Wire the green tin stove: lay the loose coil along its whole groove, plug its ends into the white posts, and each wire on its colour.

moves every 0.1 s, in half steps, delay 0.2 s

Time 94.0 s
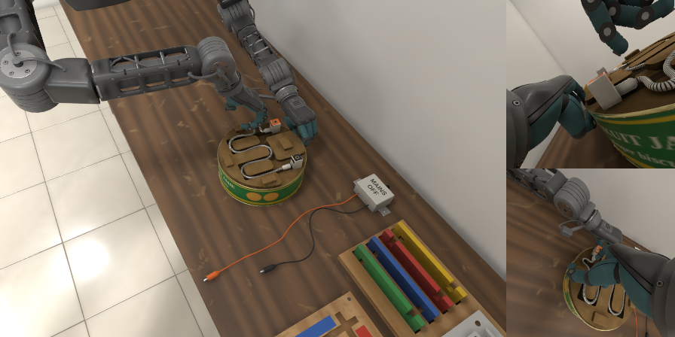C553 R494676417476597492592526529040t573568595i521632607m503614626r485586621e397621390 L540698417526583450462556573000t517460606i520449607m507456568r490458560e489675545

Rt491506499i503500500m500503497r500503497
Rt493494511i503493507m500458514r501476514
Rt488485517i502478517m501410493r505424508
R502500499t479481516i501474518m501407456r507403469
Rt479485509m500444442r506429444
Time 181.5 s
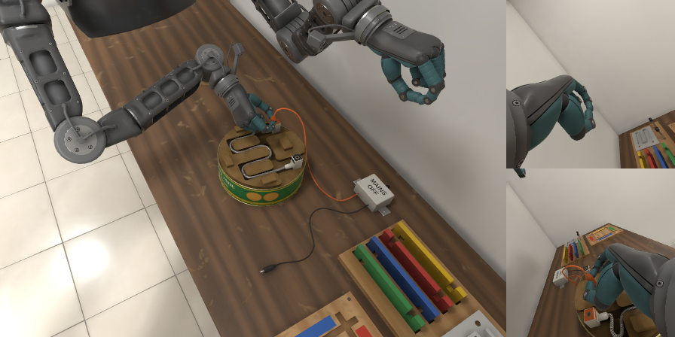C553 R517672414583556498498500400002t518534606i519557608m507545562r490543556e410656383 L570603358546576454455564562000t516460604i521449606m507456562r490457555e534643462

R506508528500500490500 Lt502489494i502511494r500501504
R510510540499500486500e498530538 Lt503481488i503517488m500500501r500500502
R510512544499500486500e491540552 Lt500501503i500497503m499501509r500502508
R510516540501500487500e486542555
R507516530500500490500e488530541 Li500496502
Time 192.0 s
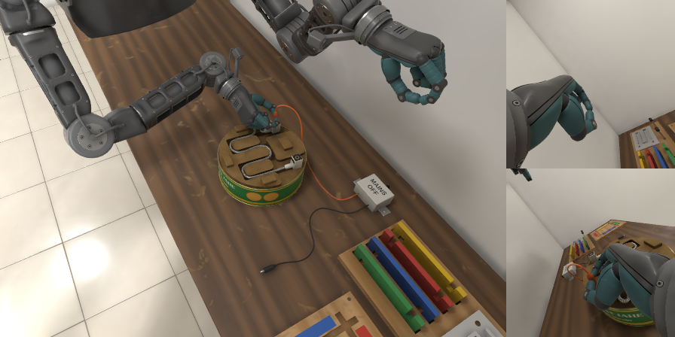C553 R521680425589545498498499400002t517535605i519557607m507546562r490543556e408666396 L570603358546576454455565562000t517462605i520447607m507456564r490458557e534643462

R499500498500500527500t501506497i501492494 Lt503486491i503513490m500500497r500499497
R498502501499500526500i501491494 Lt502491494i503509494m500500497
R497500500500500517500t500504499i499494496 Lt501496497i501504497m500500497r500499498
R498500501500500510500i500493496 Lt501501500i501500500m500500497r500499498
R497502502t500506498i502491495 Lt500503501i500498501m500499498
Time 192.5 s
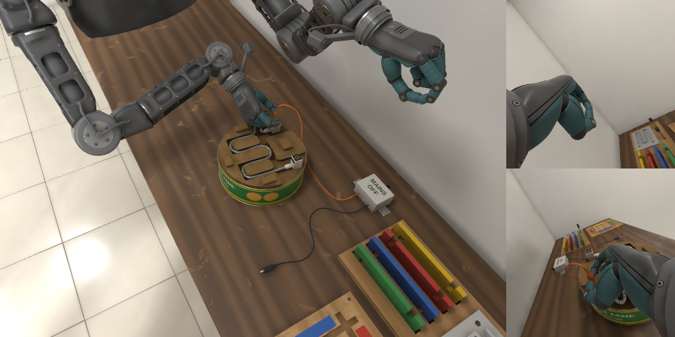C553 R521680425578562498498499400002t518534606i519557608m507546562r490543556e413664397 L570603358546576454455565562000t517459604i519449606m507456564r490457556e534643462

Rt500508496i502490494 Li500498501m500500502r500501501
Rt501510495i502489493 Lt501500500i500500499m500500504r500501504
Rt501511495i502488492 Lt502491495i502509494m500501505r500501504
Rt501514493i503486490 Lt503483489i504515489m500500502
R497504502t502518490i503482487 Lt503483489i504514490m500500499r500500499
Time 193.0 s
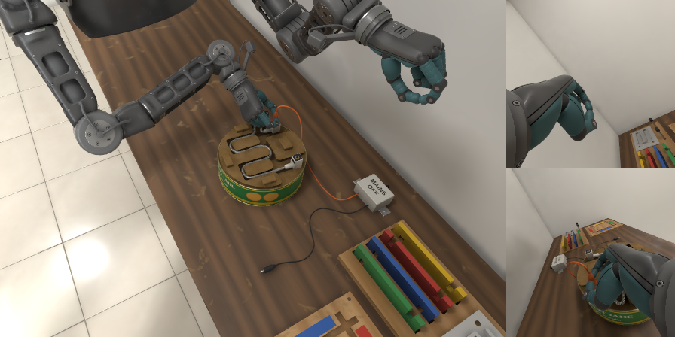C553 R521681425576565498498499400002t518534606i520557608m507546562r490543556e414664397 L570603358546576454455565562000t518460604i519449605m507456565r490458558e534643462

R498506501t501516492i500484489 Lt502488493i503510494m500500497r500499498
R495510504t503518490i503482487 Lt501492496i501506497m500500497r500499498
R494514505t503520488i504480485 Lt500497498i501502499m500500497r500499498
R493514508t502521487i504479484 Lt499502501i500497502m500499497r500499498
R493514510t502521487 Lm500499500r500500499
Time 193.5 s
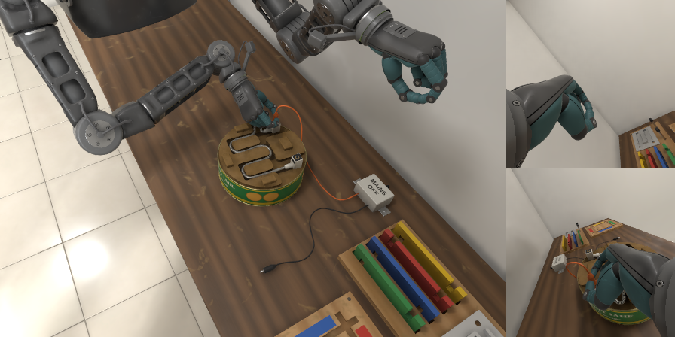C553 R521681425577564498498499400002t518534606i519557608m507546562r490543556e413664398 L570603358546576454455565562000t518460604i520449605m507456563r490457557e534643462

R492510509 Lm500500503r500501502
R492510506 Lt501495497i501505497m500501505r500502504
R494506505 Lt503486491i503513491
R496504505 Lt503482487i503517487m500500501r500500501
R496502505 Lt503486491i503513491m500500497r500499497
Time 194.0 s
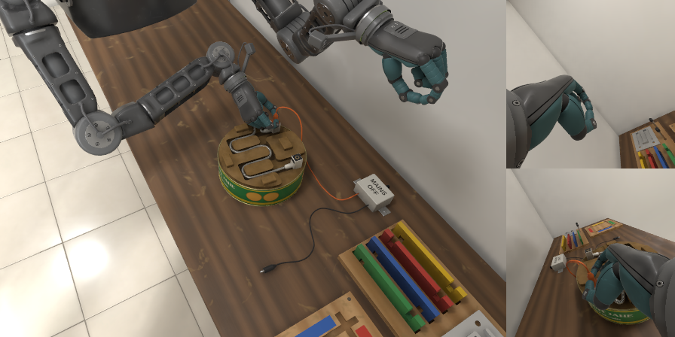C553 R521682425577564498498499400002t519535606i519557608m507546562r490543556e413665398 L570603358546576454455565562000t517460604i520448606m507456566r490458559e534643462

Lt502491495i503509495r500499497
Lt501496498i501504498m500500497
Lt501501500i501500500m500499497r500499498
Lt500503501i500497501m500499499
Lm500500502r500500501
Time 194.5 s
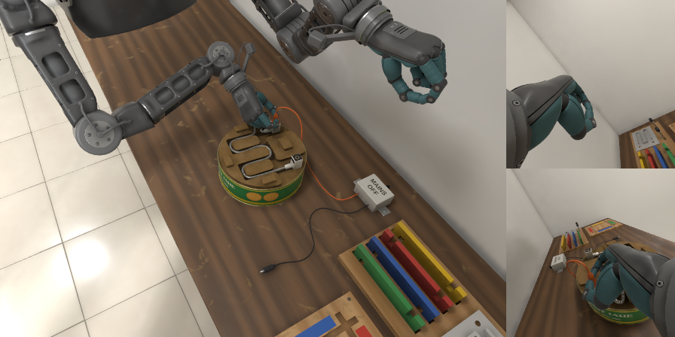C553 R521682425576564498498499400002t519535606i519557608m507546562r490543556e413665398 L570603358546576454455565562000t517459604i520449606m507456562r490457556e534643462

Lt500500499i500500499m500501505r500502504
R496504505 Lt502491495i502509494r500502504
R496508505 Lt503483490i504516489r500501502
R496512505e500498497 Lt503483490i504515490m500499499r500499499
R495514506 Lt502487493i503511493m500500497r500499497
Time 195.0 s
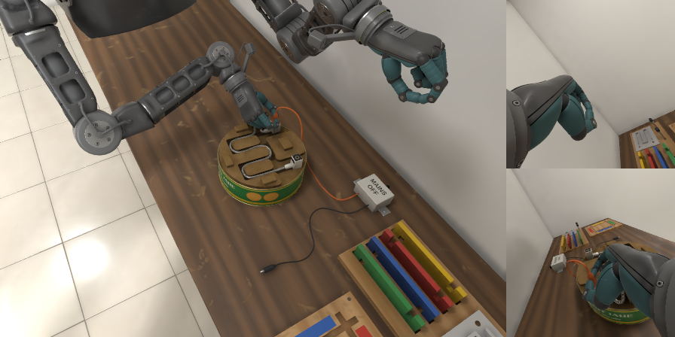C553 R521682425577564498498499400002t519535606i519557608m507546562r490543556e413665398 L570603358546576454455565562000t518460604i519448606m507456566r490458558e534643462

R495514506 Lt501492495i502508495m500500497
R494514509 Lt500497498i501504498m500500497r500499498
R492514509 Lt500501500i500499500m500499497r500499498
R492514506 Lm500499500r500499500
R492512506 Lm500500503r500501502
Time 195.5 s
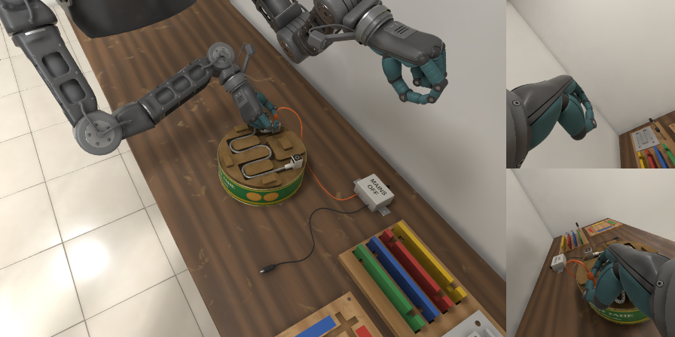C553 R521682425577564497498499400002t520535606i519557607m507546562r490543556e413664397 L570603358546576454455565562000t517460604i519449607m507456562r490457555e534643462

R495510506 Lt501499500i501502500m499501505r500502504
R496508505 Lt501490495i502509495m499501505r500502504
Lt503483490i504515489m500500502r500501502
Lt503483489i504515488m500499498r500499499
Rt500520487i504479483 Lt502488492i503511492m500500497r500499497
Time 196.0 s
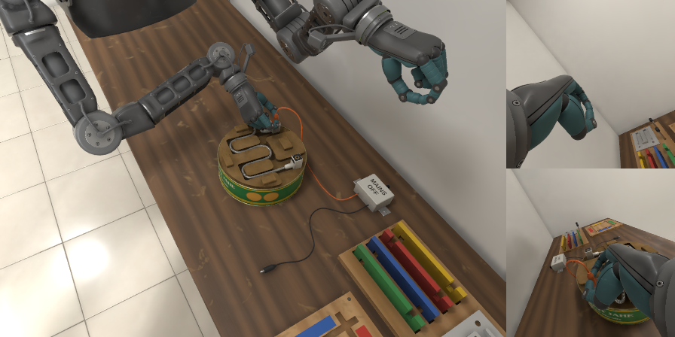C553 R521682425577564498498499400002t520535606i519557607m507546562r490543556e413664398 L570603358546576454455565562000t518459604i519449606m506456566r490458559e534643462

Lt501493495i502507495m500500497
Lt500498498i501502498m500500497r500499498
Lt500503501i500498501r500499498
R495510506 Lt500503501m500499500r500499500
R495512506 Lm500500503r500501502
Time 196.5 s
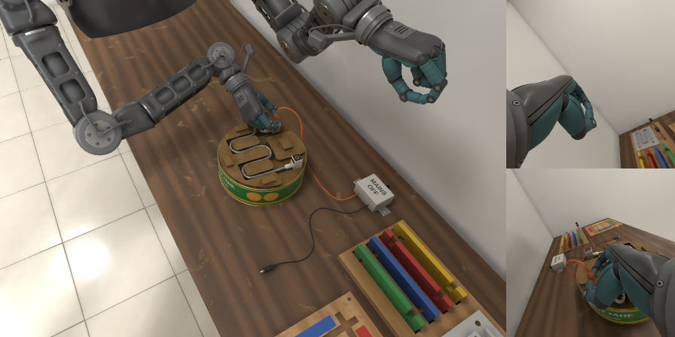C553 R521682425577564498498499400002t519535606i519557607m507546562r490543556e413664398 L570603358546576454455565562000t517460604i520448606m506455562r490457555e534643462

R494516509 Lt501495497i501505496m500501505r500502504
R494518509 Lt502486492i503513491
R492518509 Lt503482488i504516487m500500501r500500501
Lt502485491i503513491m500500497r500499497
R490516507t501521486i504480486 Lt502490494i503510494r500499497
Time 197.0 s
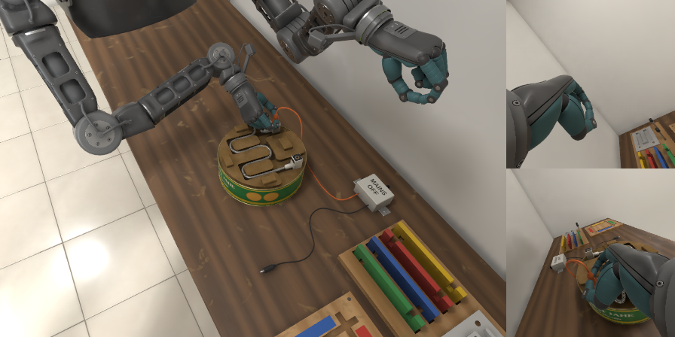C553 R521682425577564497498499400002t520535606i519557607m507546562r490543556e413664398 L570603358546576454455565562000t517460604i519448606m506456566r490458559e534643462

R493512508 Lt501494497i502506497m500500497
R495512506 Lt501499499i501502499m500499497r500499498
Lt500501501i500499501m500499498
Lt500502501i498498501m500499502r500500501
Lm500500504r500501503
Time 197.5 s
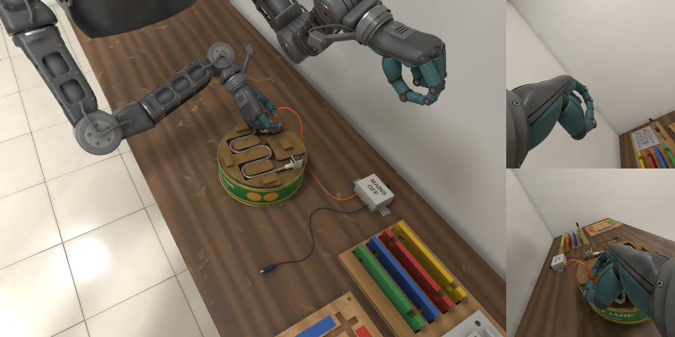C553 R521682425577564497498499400001t519535606i519557607m507546562r490543556e413664398 L570603358546576454455565562000t518460604i521449606m506455562r490457555e534643462

Lt501494497i501505497m500501505r500502505
Lt502486492i503513491r500501503
R495510506t501518489i504482488 Lt503482488i504517487m500500501r500500501
Rt500508496i501492496 Lt502486491i502513490m500500497r500499497
R496506505t500499500i500501500 Lt502491494i503509494
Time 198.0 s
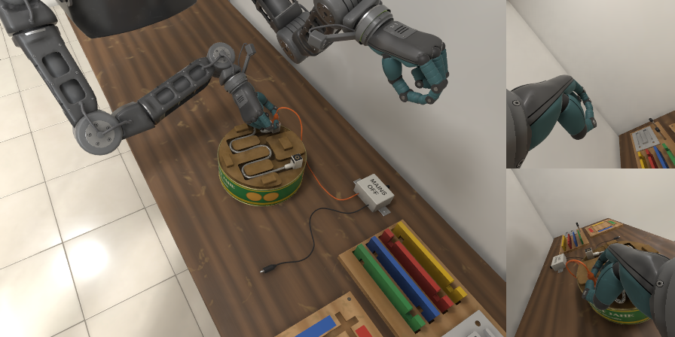C553 R521682425577564497498499400001t519535606i519557607m507546562r490543556e413664398 L570603358546576454455565562000t517459604i520449606m506456566r490458559e534643462

R497504502t500497500i500502500 Lt501496497i501505497m500500497
R500500500t500494502i500504500 Lt501501500i501500500m500499497r500499498
R499496498t499492502i499507500m500499504r500498504 Lt500503501i500498501m500499498
R493492498t498495500i499507500m500499506r500499505 Li500497501m500500501r500500501
R481488494t498498499i499504500m500500506r500499505 Li500499500m500501504r500501503
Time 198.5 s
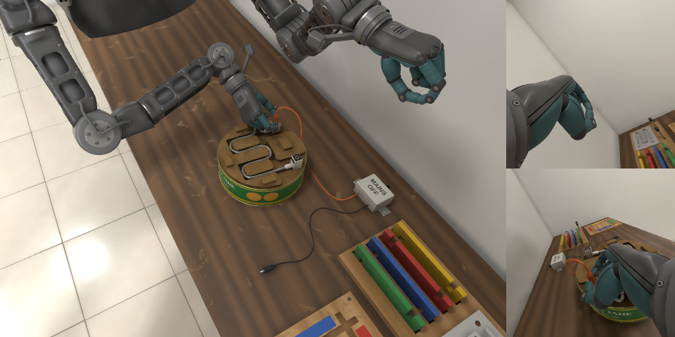C553 R521683425576565498498499400008t520531606i518561607m507545562r490543556e413665398 L570603358546576454455564562000t517460604i520449607m507455562r490457555e534643462

R474486492m499500506r500499505e484498482 Lt501494497i501505497m500501505r500502504
R473478483m499499505r500499505e484494475 Lt502486492i503513491
R477472472m500499504r500499504 Lt503481487i504517487m500499500r500500501
R481468464m500500502 Lt502486491i503513491m500500497r500499497
R488470464m500500502 Lt502491494i503508494m500500497r500499497
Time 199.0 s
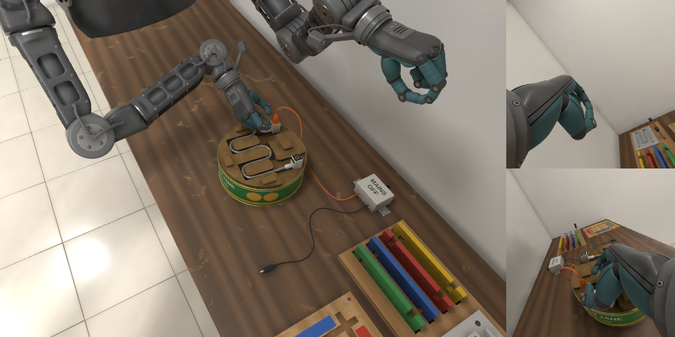C553 R515678423577564498498499400013t518527606i517566608m506544572r490541565e410664395 L570603358546576454455564562000t517459604i520449606m507456566r490459559e534643462

R493476470 Lt501496497i501504497m500500497
R498484477 Lt501501500i501500500m500499497r500499498
R499492488 Lt500503501i500497501m500499498
Lt500503501m500500502r500500501
Lt501500500i500500499m500501504r500501503
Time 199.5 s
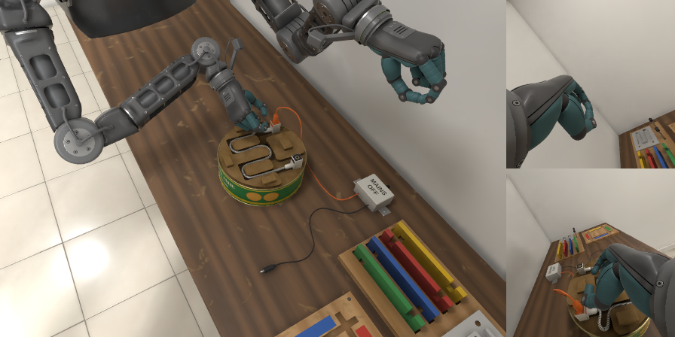C553 R513672415576565498498499400013t518527606i517567608m506543574r490540566e406662389 L570603358546576454455565562000t517460604i520449606m507455562r490457555e534643462

Lt502491495i502509494m500501505r500501504
R500500500 Lt503483489i504516489m500500502r500501502
Lt502483489m500499499r500500499
Lt502488493i503510494m500500497r500499497
R492496493498498504500 Lt500492496i501506497m500500497
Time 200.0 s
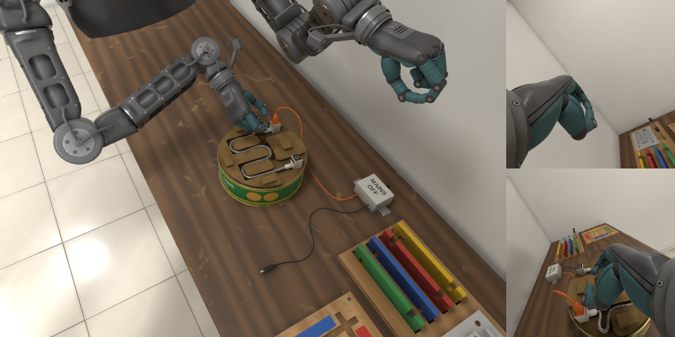C553 R513672415576564498498499400013t518527606i517567608m506543574r490540566e406662389 L570603358546576454455565562000t518460604i520449605m507456566r490458559e534643462

R484492485497498510500 Lt500498498i501502499m500500497r500499498
R477488465495494521500e495480469 Lt499502501i500497502m500499497r500499498
R475486446493492535500e496470458 Lm500499500r500499500
R481488420490488547500e503458450 Lm500500503r500501502
R492494402487486557500e512450449 Lt501495497i501505497m500501505r500502504
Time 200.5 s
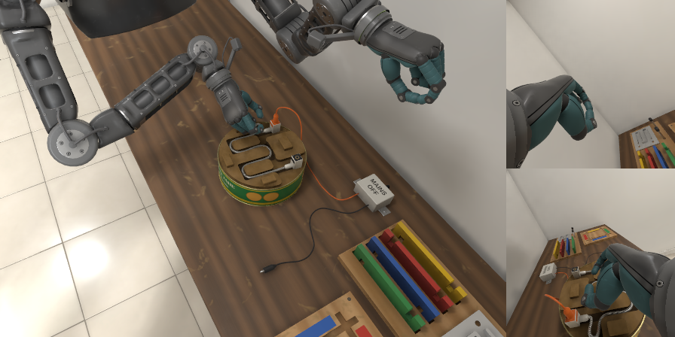C553 R509671411570572498501497400013t518527606i517567608m506543574r490540566e405661386 L570603358546576454455564562000t518461605i520448607m507455561r490456555e534643462

R504504388486484565500e525442449 Lt502486491i503513491
R515508382485484568500e538436457 Lt503482487i504517487m500500501r500500501
R521512380485482568500e547434466 Lt503486491i503513491m500500497r500499498
R524514381485482568500e552436476 Lt502491495i502509495
R520522386486484562500e554442485 Lt501496498i501504498m500500497r500499498
